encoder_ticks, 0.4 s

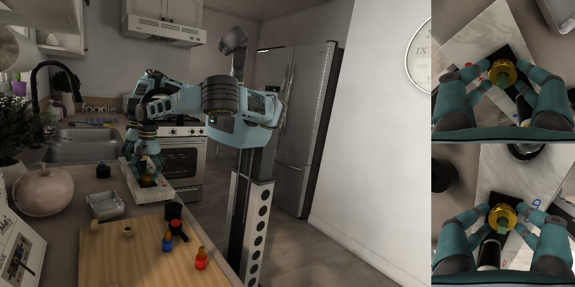R joints 114 43 -123 115 -80 68 53, 423 -157 78, 0 0 -100, -98 -22 0, 38, tips 18 -27 131, 19 27 131, -19 27 131, -19 -27 131. L joints 104 21 -110 100 -80 73 40, 434 32 78, 0 0 -100, 81 -58 0, 37, tips 19 27 131, 19 -27 131, -19 -27 131, -19 27 131. Torso joints 753. Base. Camera 677 818 412, -54 -81 -24, -84 53 9
3345,2534,650,3358,1133,2824,2648,38,18,-27,131,19,27,131,-19,27,131,-19,-27,131,3226,2284,792,3187,1139,2877,2502,37,19,27,131,19,-27,131,-19,-27,131,-19,27,131,753,0,0,2048

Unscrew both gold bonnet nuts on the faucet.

3377,2511,614,3353,1158,2802,3283,38,18,-27,131,19,28,131,-19,27,131,-19,-27,131,3202,2292,818,3186,1120,2899,1872,37,19,27,131,19,-27,131,-19,-26,131,-19,26,131,753,0,0,2048
